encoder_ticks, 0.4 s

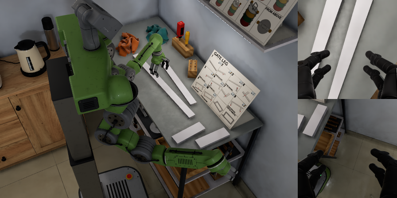R joints 36 -24 74 58 66 -115 68, 501 -363 190, 43 25 -87, 50 -87 0, 100, tips 18 -58 146, 18 58 147, -18 58 147, -18 -58 147. L joints 35 7 34 65 50 -127 39, 489 457 117, 12 -2 -99, -88 -47 -9, 75, tips 18 46 146, 18 -45 146, -18 -45 146, -18 45 146. Torso joints 779. Base. Camera -56 -959 1463, 21 65 -73, 95 -32 -1
2463,1778,2885,2707,2797,734,2818,100,18,-58,146,18,58,147,-18,58,147,-18,-58,147,2446,2125,2440,2793,2616,603,2495,75,18,46,146,18,-45,146,-18,-45,146,-18,45,146,779,0,0,2048

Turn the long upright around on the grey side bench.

2463,1776,2885,2709,2796,734,2818,100,18,-58,147,18,58,147,-18,58,147,-18,-59,147,2409,2203,2370,2721,2557,613,2339,75,18,46,146,18,-46,146,-18,-46,146,-18,46,146,779,0,0,2048
